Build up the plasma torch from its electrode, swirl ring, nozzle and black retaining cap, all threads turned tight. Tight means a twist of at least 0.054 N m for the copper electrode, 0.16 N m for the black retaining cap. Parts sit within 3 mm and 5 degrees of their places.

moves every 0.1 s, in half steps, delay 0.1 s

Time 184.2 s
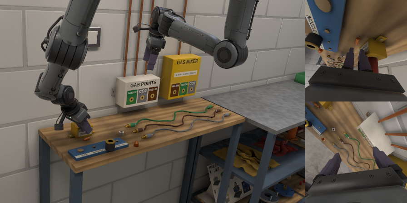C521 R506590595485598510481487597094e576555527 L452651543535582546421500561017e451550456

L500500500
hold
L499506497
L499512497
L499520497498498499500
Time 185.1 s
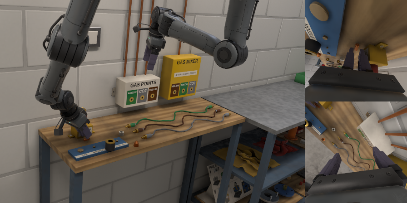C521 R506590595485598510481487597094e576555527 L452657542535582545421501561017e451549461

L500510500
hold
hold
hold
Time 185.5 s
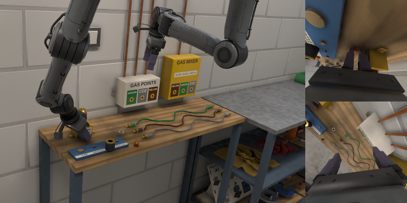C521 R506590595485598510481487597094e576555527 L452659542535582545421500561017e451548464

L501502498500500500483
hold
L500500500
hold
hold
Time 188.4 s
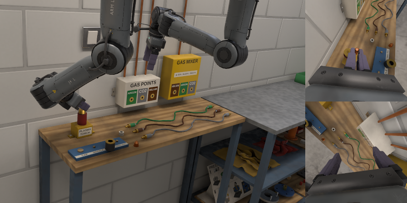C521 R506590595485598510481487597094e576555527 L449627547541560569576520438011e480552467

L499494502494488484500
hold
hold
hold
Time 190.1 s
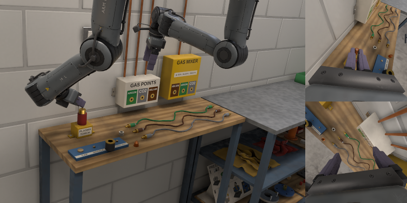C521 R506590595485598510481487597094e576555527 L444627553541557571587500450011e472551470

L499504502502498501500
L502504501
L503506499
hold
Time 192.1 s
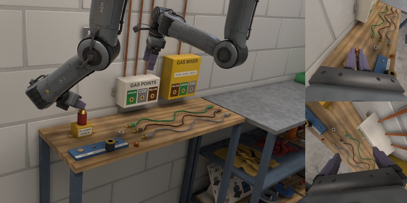C521 R506590595485598510481487597094e576555527 L444629553541556572587501450011e470551470

hold
hold
hold
L500502500494500504500
L500504500486498507500
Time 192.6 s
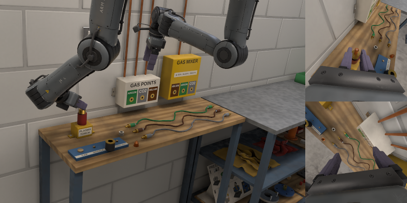C521 R506590595485598510481487597094e576555527 L444629553541556572587501450026e470551470

L502504501474496512500
L499502502465496519500e555504491
L499500502459492521500e546506477
L499498502457488522500
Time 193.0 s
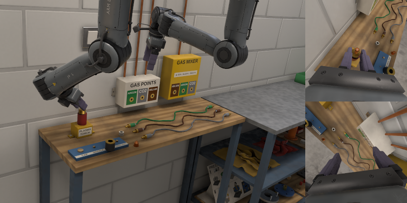C521 R506590595485598510481487597094e576555527 L444630553533572561588500452026e479552469

L502500501457484522500
L503500504458480520500
L502502501457476517500
L499502502456472514500
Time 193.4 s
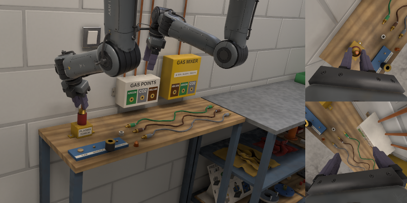C521 R506590595485598510481487597094e576555527 L444630554515592537593500463026e484553463

L500504500459464512500
L500504500463460509500
L500504500471464504500e480488542
L497500501483474503500
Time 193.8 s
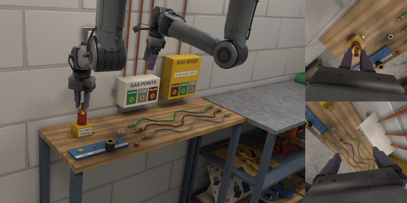C521 R506590595485598510481487597094e576555527 L444631554501600508599500487026e475552467

L500500500491486500500
hold
hold
L502500501
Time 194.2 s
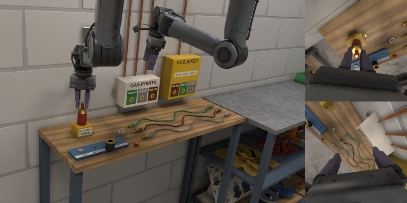C521 R506590595485598510481487597094e576555527 L444631554500600500600500500026e474551472

hold
L500500500
hold
L500500500
L502500501500500500474
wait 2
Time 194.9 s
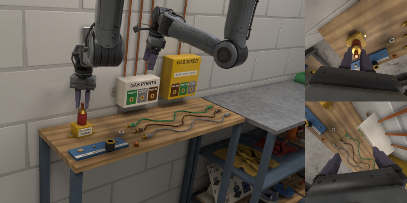C521 R506590595485598510481487597094e576555527 L444631554500600500600500500026e474551472

hold
hold
hold
L500500500500518500500
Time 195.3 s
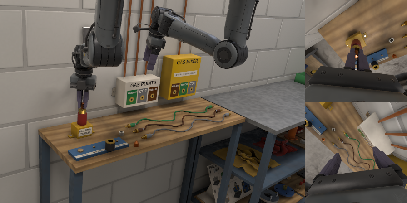C521 R506590595485598510481487597094e576555527 L444631554500600500600500500011e474551472

L500500500500564500500
L500500500500602500500
L500500500500616500500
L500500500500618500500
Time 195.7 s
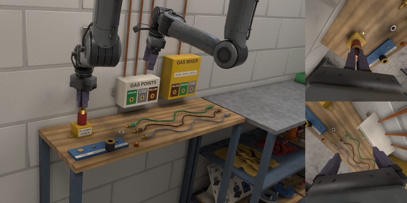C521 R506590595485598510481487597094e576555527 L444631554500600500591500458011e471551471

L500500500500618500500
L500500500501620503500e457492502
L500500500501620503500
L500500500500618500500
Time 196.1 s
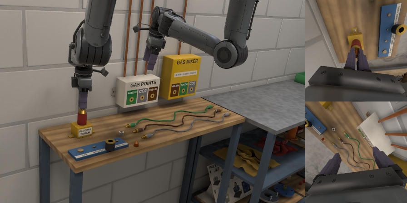C521 R506590595485598510481487597094e576555527 L445631554500600500524500403011e464550471

L500500500500618500500
L500500500499620502500e447478519
L500500500499620502500
L500500500500618500500
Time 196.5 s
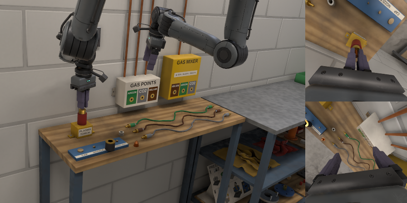C521 R506590595485598510481487597094e576555527 L445631554500600500448500414011e454547474

L500500500500618500500
L500500500500618500500
L502500501500618500500
L502500501499618502500
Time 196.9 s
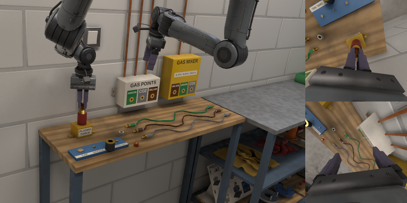C521 R506590595485598510481487597094e576555527 L444631554500600500400500499011e444541479

L502500501499618502500
L502500501500618500500
L502500501500618500500
L502500501500616500500
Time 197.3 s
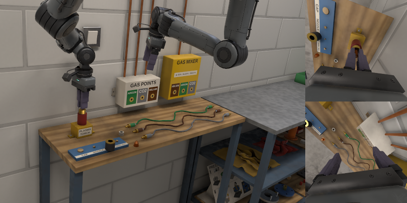C521 R506590595485598510481487597094e576555527 L444631554500600500437500578011e437534484

L502500501500616500500
L502500501500618500500
L502500501500618500500
L502500501500618500500
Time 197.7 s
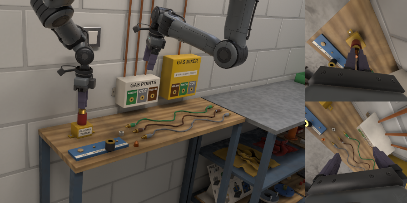C521 R506590595485598510481487597094e576555527 L444631554500600500521500598011e432528488

L502500501500618500500
L500500500500618500500
L501500498500618500500
L501500498500598500500
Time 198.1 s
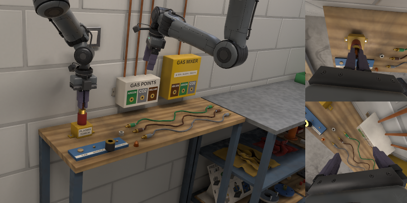C521 R506590595485598510481487597094e576555527 L444631554500600500584500554011e429522493

L501500498500554500500
hold
hold
L500500500500498500510
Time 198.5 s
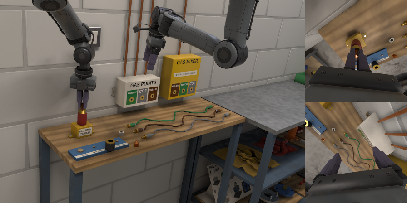C521 R506590595485598510481487597094e576555527 L444631554500600501600500499011e428519495

L500500500500498500509
hold
hold
hold
hold
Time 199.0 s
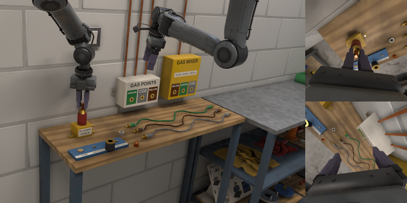C521 R506590595485598510481487597094e576555527 L444631554500600500600500500018e428519495

L500500500500496500500
L500500500500460500500
L500500500500414500500
L500500500500388500500
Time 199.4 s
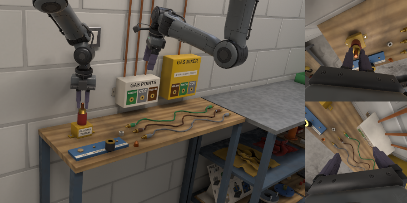C521 R506590595485598510481487597094e576555527 L445631554500600501598500521020e429519494

L500500500500382500500
L500500500500382500500
L498500499500382500500
L500500500500382500500
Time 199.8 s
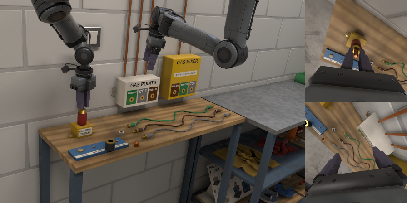C521 R506590595485598510481487597094e576555527 L445631554500600500555500584020e431526490

L500502500500382500500
L502502501500382500500
L500500500500382500500
L500500500500384500500
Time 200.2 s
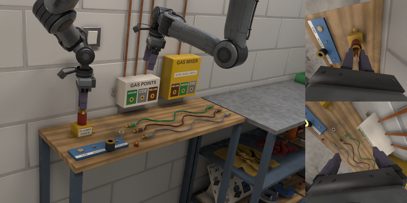C521 R506590595485598510481487597094e576555527 L445631554500600500468500595020e435532485

L500500500500384500500
L502500501500382500500
L500500500502382501500
L500500500502382501500e530526479
